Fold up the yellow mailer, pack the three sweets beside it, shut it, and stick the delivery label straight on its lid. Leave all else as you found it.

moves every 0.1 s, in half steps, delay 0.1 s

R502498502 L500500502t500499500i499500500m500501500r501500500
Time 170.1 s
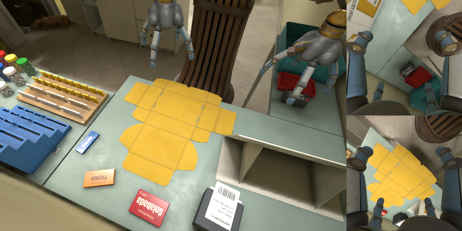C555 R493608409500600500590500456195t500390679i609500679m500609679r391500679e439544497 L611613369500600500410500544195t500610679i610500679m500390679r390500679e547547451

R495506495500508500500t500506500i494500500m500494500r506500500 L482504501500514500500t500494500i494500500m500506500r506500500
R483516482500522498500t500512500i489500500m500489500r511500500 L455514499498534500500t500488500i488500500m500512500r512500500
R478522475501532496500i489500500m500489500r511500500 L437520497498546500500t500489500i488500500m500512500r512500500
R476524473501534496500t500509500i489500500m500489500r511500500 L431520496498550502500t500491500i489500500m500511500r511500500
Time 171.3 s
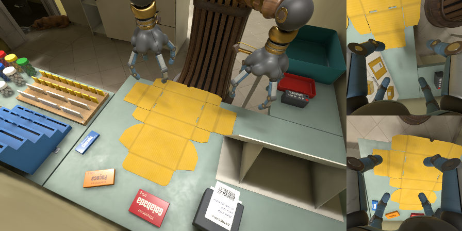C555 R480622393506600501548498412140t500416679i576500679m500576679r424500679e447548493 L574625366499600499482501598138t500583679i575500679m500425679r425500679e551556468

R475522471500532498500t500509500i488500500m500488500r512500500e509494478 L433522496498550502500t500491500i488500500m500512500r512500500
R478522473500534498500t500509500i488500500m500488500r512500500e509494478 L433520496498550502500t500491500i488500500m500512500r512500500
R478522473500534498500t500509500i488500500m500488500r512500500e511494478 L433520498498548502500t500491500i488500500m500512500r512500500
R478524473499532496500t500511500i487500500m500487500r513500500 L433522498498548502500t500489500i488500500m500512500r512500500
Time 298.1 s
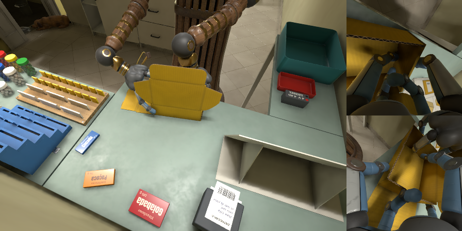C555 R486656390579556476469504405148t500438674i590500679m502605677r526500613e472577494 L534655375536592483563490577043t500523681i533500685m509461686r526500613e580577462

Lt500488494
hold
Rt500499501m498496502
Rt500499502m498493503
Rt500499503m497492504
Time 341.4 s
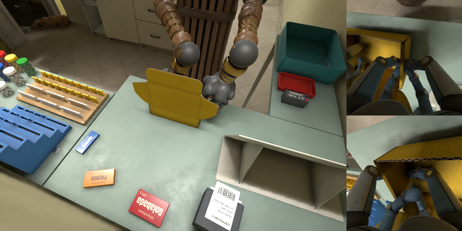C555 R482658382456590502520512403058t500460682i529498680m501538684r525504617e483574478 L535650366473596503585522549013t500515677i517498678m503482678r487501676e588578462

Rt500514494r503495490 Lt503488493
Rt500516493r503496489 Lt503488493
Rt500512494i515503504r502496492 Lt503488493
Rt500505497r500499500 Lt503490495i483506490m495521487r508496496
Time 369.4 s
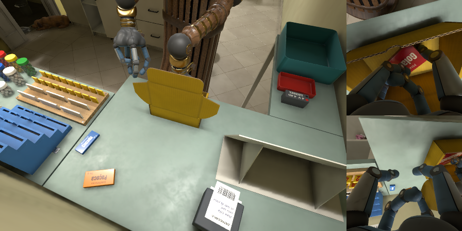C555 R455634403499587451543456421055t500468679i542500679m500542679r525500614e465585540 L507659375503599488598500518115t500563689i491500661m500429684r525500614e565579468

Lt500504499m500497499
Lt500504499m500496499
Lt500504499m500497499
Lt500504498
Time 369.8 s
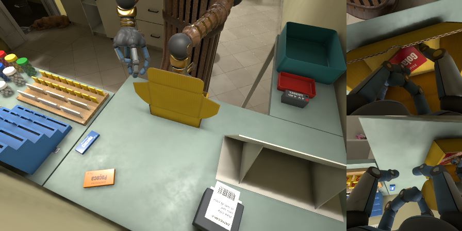C555 R455634403499587451543456421055t500468679i542500679m500542679r525500614e465585540 L507659375502599488598500518122t500567688i491500661m500426683r525500614e566579468

Lt500504498
Lt500504498m500498498
Lt500504498m500497499
Lt500504498m500497499
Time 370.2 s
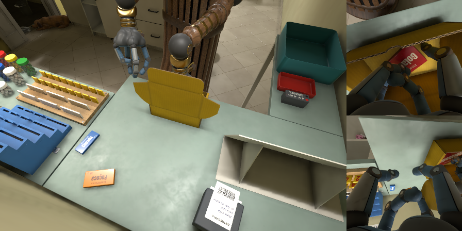C555 R455634403499587451543456421055t500468679i542500679m500542679r525500614e465585540 L507659375502599488598500518128t500572686i491500661m500424682r525500614e566579468

L500492502t500504498m500499499
L503454508t500504498m500499499
L504414512t500504498
L504394516t500504498m500500499
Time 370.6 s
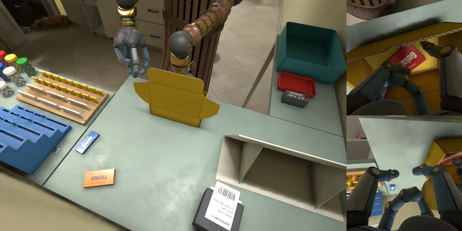C555 R455634403499587451543456421055t500468679i542500679m500542679r525500614e465585540 L508655376502599488598500518135t500576683i491500661m500422680r525500614e566579469

L504400516t500502498m500501499
L503438510t500499498
L501478504t500497499
L500498502t500496499
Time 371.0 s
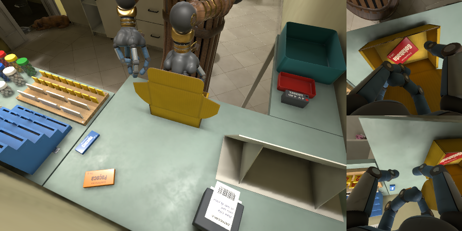C555 R455634403499587451543456421055t500468679i542500679m500542679r525500614e465585540 L508636378502599487598501518137t500579681i491500661m500422679r525500614e568578471

Lt500495499
hold
Lt500497499
Lt500488500m500508500
Lt500489500
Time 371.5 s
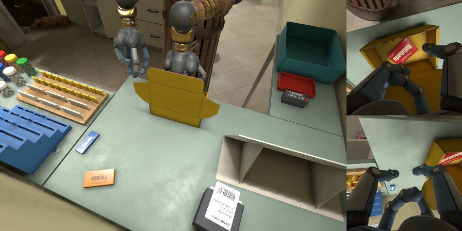C555 R455634403499587451543456421055t500468679i542500679m500542679r525500614e465585540 L508636378502599488598500518131t500573679i491500661m500423679r525500614e568578470

Lt500490500m500508500
Lt500490500m500507500
Lt500491500m500506500
Lt500491500m500506500
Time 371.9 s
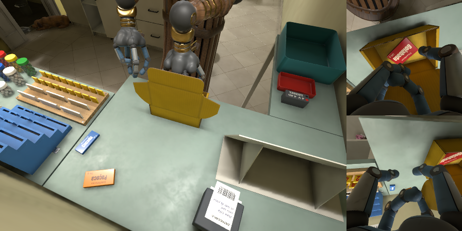C555 R455634403499587451543456421055t500468679i542500679m500542679r525500614e465585540 L508636378502599488598500518110t500561679i491500661m500431679r525500614e568578470

Lt500491499m500506500
Lm500506500
Lm500505500
Lt500498500m500505500
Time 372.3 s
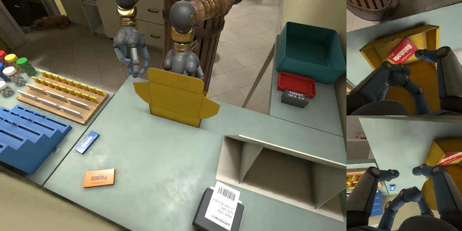C555 R455634403499587451543456421055t500468679i542500679m500542679r525500614e465585540 L508636378502599488598500518092t500549679i491500661m500438679r525500614e568578470

Lm500505500
Lm500505500
Lm500505500
L481484507498506500500m500505500
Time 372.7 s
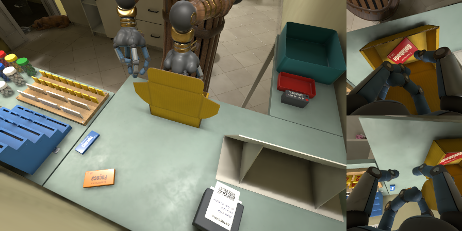C555 R455634403499587451543456421055t500468679i542500679m500542679r525500614e465585540 L508636378502599488598500518084t500547679i491500661m500444679r525500614e568578470

L447462513492516503500m500505500
L422446518488524504500m500505500
L414440519488526504500m500505500
L414440518490526503500
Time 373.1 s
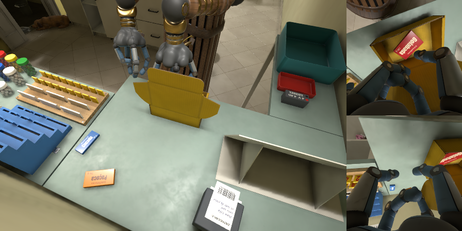C555 R455634403499587451543456421055t500468679i542500679m500542679r525500614e465585540 L499629380499599483600503508078t500547679i491500661m500449679r525500614e568578468

L414442518490528503500
L413444514490528503500
L412446510492530503500
L410448504494532501500
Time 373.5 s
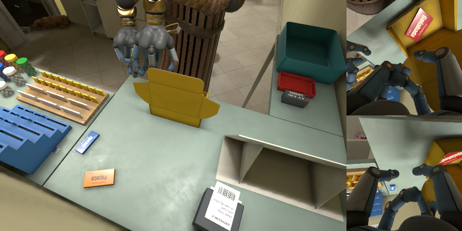C555 R455634403499587451543456421055t500468679i542500679m500542679r525500614e465585540 L479616383493597476599504487075t500547679i491500661m500453679r525500614e563582459

L409450496492536499500
L409456484492538499500
L411466469494542497500
L419478452495544495500
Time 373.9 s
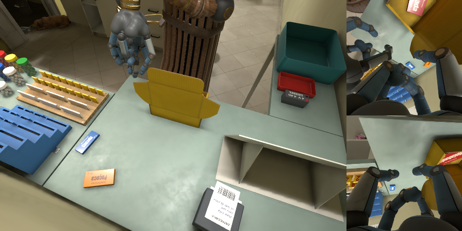C555 R455634403499587451543456421055t500468679i542500679m500542679r525500614e465585540 L459606381487596474592502461075t500547679i491500661m500453679r525500614e548586446

L429492435497546494500
L443506419499544494500
L460518409499540494500
L473528405499536496500
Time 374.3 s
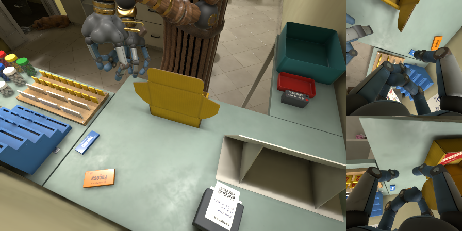C555 R455634403499587451543456421055t500468679i542500679m500542679r525500614e466585540 L443604368483596477574496432075t500547679i491500661m500453679r525500614e531587434

L483534405501534496500
L489538405501532496500
L495540404501528494500
L497542404501526494500
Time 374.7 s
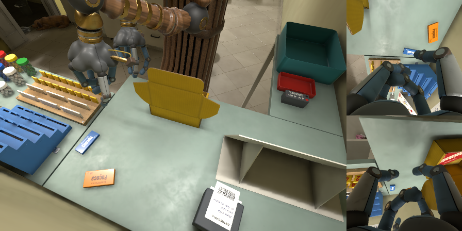C555 R455634403499587451543456421055t500468679i542500679m500542679r525500614e466585540 L437611347482597483553495415075t500547679i491500661m500453679r525500614e520585423

L500544405503526496500
L504546405503526496500
L504544405501526496500
L504544405501526496500
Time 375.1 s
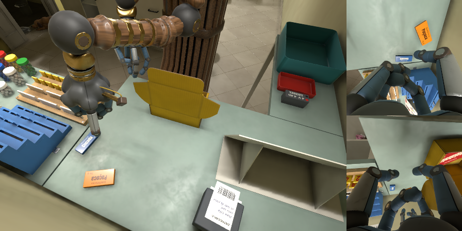C555 R455634403499587451543456421055t500468679i542500679m500542679r525500614e466585540 L437621326484598490534496406075t500547679i491500661m500453679r525500614e511581410

L504544405503524496500
L502542405503524496500
L499540403503526496500
L500530427502522498500
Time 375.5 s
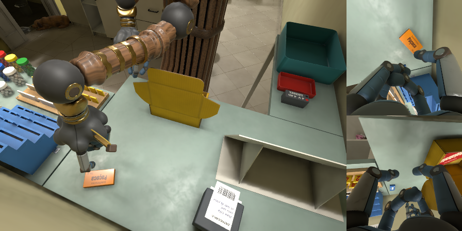C555 R455634403499587451543456421055t500468679i542500679m500542679r525500614e466585541 L436630305487599497514499401075t500547679i491500661m500453679r525500614e503573394

L502514467
hold
L503496506
hold
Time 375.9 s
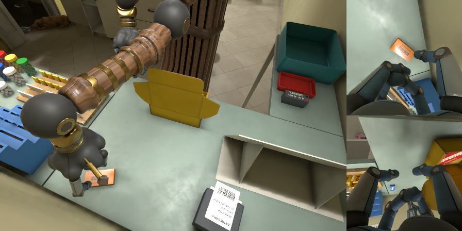C555 R455634402499587451543456421055t500468679i542500679m500542679r525500614e466585541 L436635295488599500504501400075t500547679i491500661m500453679r525500614e500567385

L500500502
L498508500
L494544503500494500500
L491582505500488500500
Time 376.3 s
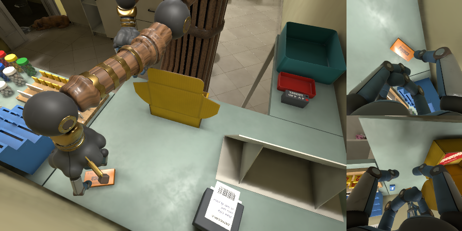C555 R455634403499587451543456421055t500468679i542500679m500542679r525500614e466585541 L436635295487599499504500400075t500547679i491500661m500453679r525500614e500567385

L489598506500490500500
L490590503
L492570503
L496546503
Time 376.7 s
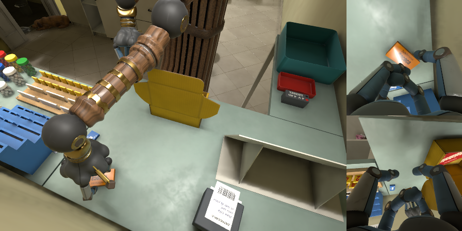C555 R455634403499587451543456421055t500468679i542500679m500542679r525500614e466585541 L434654295488599500510501401075t500547679i491500661m500453679r525500614e498564382

L498522502
hold
hold
L501496504
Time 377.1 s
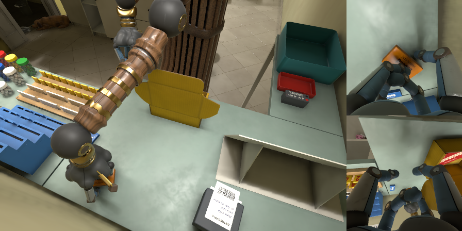C555 R455634403499587451543456421055t500468679i542500679m500542679r525500614e466585541 L433661295488599499510500401075t500547679i491500661m500453679r525500614e496563381

Lt500497502m500503501
hold
Lt500497502m500503501
Lt500497502m500503501
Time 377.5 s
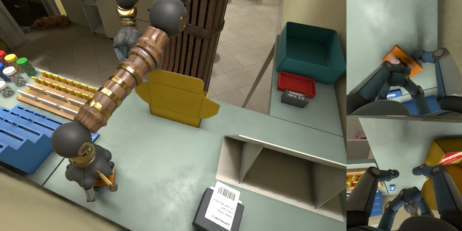C555 R455634403499587451543456421055t500468679i542500679m500542679r525500614e466585541 L433661295488599499510500401071t500545680i491500661m500454680r525500614e497563381

Lt500497502m500503501
Lt500497502m500503501
Lt500497502m500503501
Lt500497502m500503501
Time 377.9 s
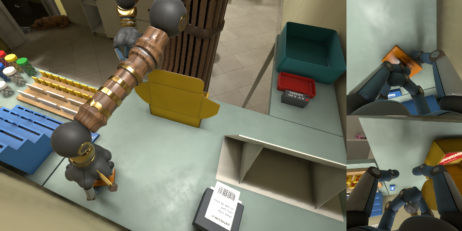C555 R455634403499587451543456421055t500468679i542500679m500542679r525500614e466585541 L433660295488599498510500401066t500543683i491500661m500457681r525500614e497563381

Lt500497502m500503501
Lt500497501m500503500
Lt500496501m500503500
Lt500496501m500503501
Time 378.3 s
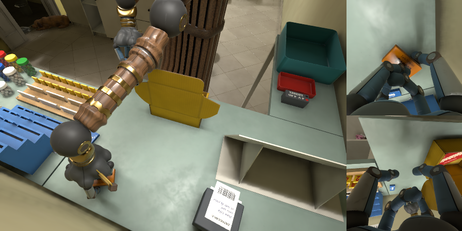C555 R455634403499587451543456421055t500468679i542500679m500542679r525500614e466585541 L433660295488599498511499401060t500541685i491500661m500461682r525500614e497563381

Lm500503501
Lt500492499m500500499
Lt500487496m500503500
Lt500488497m500503500
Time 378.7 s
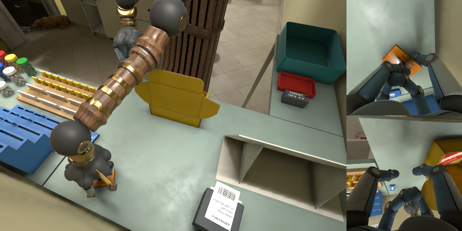C555 R455634403499587451543456421055t500468679i542500679m500542679r525500614e466585541 L433660295488599497511498401055t500537686i491500661m500463682r525500614e497563381

Lt500487496
Lt500488496m500503500
Lt500487495m500503500
Lt500486494
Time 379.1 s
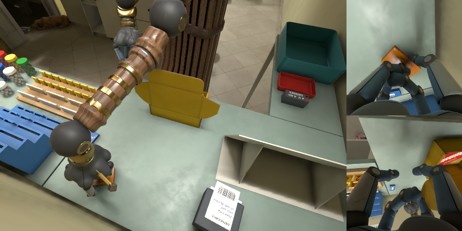C555 R455634403499587451543456421055t500468679i542500679m500542679r525500614e466585541 L433660295487599498510499401051t500532685i491500661m500461684r525500614e497563381

Lt500486494m500504500
hold
Lt500488496
Lt500489497
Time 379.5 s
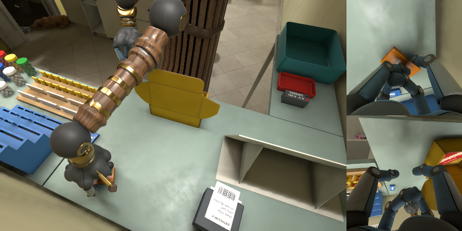C555 R455634403499587451543456421055t500468679i542500679m500542679r525500614e466585541 L433660295487599499510500401050t500529684i491500661m499459685r525500614e496563381

Lt500490497
hold
hold
L501502508
L503498508
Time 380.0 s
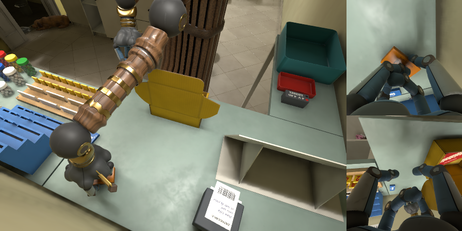C555 R455634403499587451543456421055t500468679i542500679m500542679r525500614e466585541 L433660295487599499510500401051t500529685i491500661m499459685r525500614e496563380

L503486506
L505472505t500489497
L504450503t500489496m500507499
L509430505t500487495m500507499
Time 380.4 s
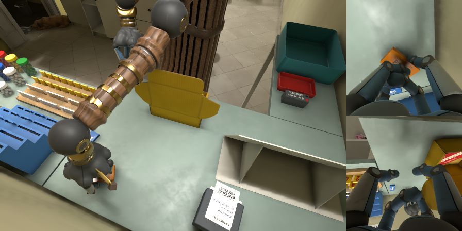C555 R455634403499587451543456421055t500468679i542500679m500542679r525500614e466585541 L434656295488599499510500401051t500526684i491500661m500455686r525500614e498564382

L510414503t500486494
L510412503t500486493
L506434503t500486493
L503472504
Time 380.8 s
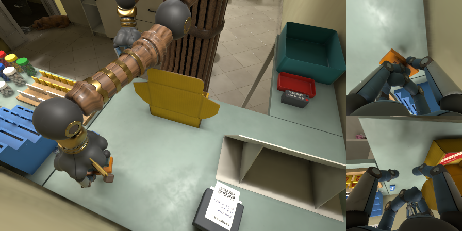C555 R455634403499587451543456421055t500468679i542500679m500542679r525500614e466585541 L436639296487599498511499401051t500520682i491500661m500450688r525500614e500567385

L500494502
hold
hold
hold
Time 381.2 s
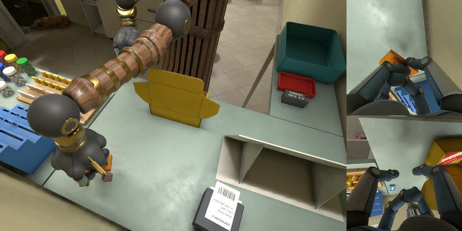C555 R455634403499587451543456421055t500468679i542500679m500542679r525500614e466585541 L436637295488599499510500401050t500518681i491500661m500448688r525500614e500567385

L507478539496492503500
L514458575493486505500
L517448595493484505500
L517444595493482505500
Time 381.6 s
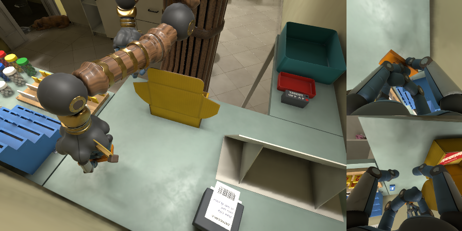C555 R455634403499587451543456421055t500468679i542500679m500542679r525500614e466585541 L438632305485599494517497402050t500518681i491500661m500448688r525500614e504573394

L515446595495482507500
L512446593495482507500
L514446593495482505500
L517446595497482504500
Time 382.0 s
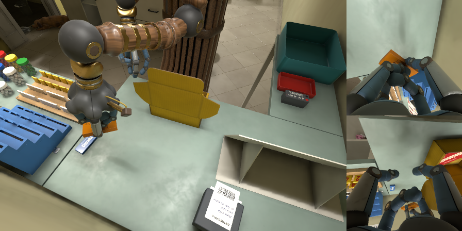C555 R455634403499587451543456421055t500468679i542500679m500542679r525500614e466585541 L441620325482597486531492405050t500518681i491500661m500448688r525500614e514582411

L519446596497482506500
L519446596497482506500
L523450596499482506500
L527452595499482506500
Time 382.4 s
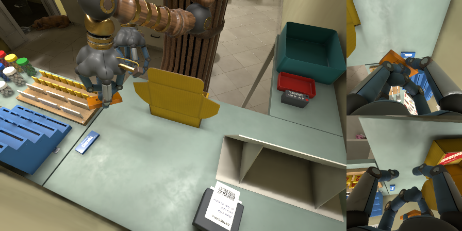C555 R455634403499587451543456421055t500468679i542500679m500542679r525500614e466585540 L445608345479596480544491411050t500518681i491500661m500448688r525500614e524586424

L534454592499480504500
L539458594499478504500
L547466593501476506500
L556474589503476506500
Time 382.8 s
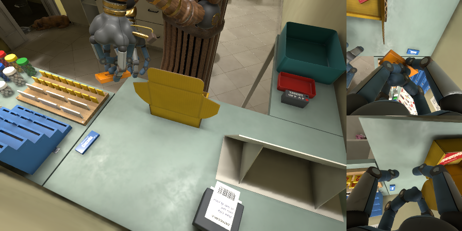C555 R455634403499587451543456421055t500468679i542500679m500542679r525500614e466585540 L452599365478594475557492419050t500518681i491500661m500448688r525500614e535587436

L569486582504474503500
L578500572504472503500
L584518557506472501500
L588534543508472499500
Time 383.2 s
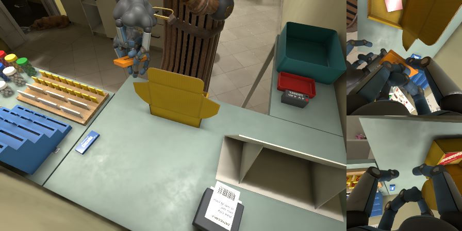C555 R455634403499587451543456421055t500468679i542500679m500542679r525500614e466585540 L467597381480594473573496431050t500518681i491500661m500448688r525500614e551586450

L588548527510474499500
L586558513512476498500
L583566501512478496500
L578570492511478494500
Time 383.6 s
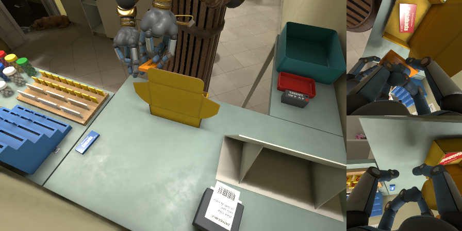C555 R455634403499587451543456421055t500468679i542500679m500542679r525500614e465585540 L487609385486596477584500446050t500518681i491500661m500448688r525500614e566579466

L571574487511480494500
L566576481511480494500
L561580476511482492500
L555578471511482492500
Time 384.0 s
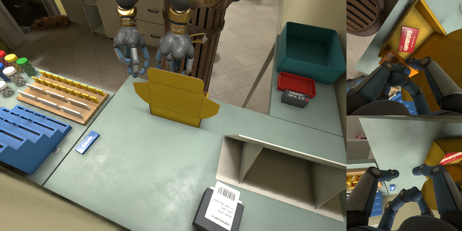C555 R455634403499587451543456421055t500468679i542500679m500542679r525500614e465585540 L502626382492598484592501460050t500518681i491500661m500448688r525500614e570576474

L534552479507488495500
L513520494
hold
hold
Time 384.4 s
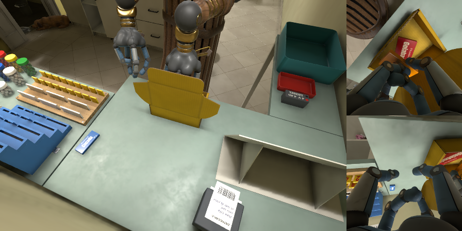C555 R455634403499587451543456421055t500468679i542500679m500542679r525500614e465585540 L508636378496599489594500466050t500518681i491500661m500448688r525500614e568577473

hold
hold
L515546488
L527590476
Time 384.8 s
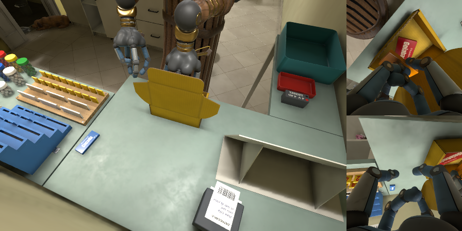C555 R455634403499587451543456421055t500468679i542500679m500542679r525500614e465585540 L508636378496599488594500466050t500518681i491500661m500448688r525500614e568577473

L522582483
L507548495
L500528502
L501520504
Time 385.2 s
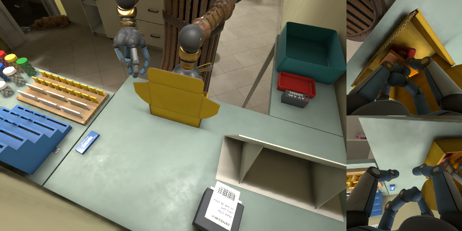C555 R455634403499587451543456421055t500468679i542500679m500542679r525500614e465585540 L512652375496599489594500466050t500518681i491500661m500448688r525500614e568577472

L500512502
hold
hold
Lt500505500m500497500
hold
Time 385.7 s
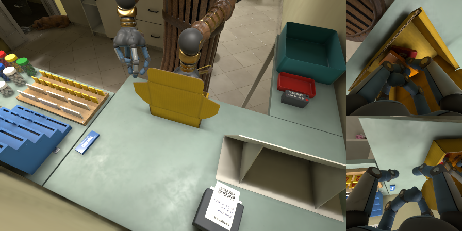C555 R455634403499587451543456421055t500468679i542500679m500542679r525500614e465585540 L512654375496599489594500466050t500518681i491500661m500448688r525500614e568577472

Lt500505500m500497499
Lt500505500m500497499
Lt500506500m500497499
Lt500506500m500497499
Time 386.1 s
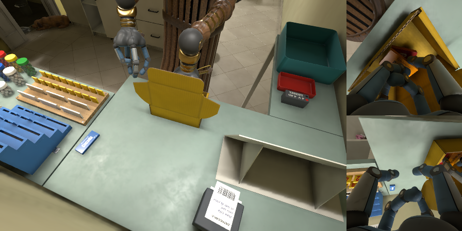C555 R455634403499587451543456421055t500468679i542500679m500542679r525500614e465585540 L512654375496599488594500466060t500525681i491500661m500445687r525500614e568577472

Lm500497499
Lt500500499m500497499
Lt500498498m500497499
Lm500497499
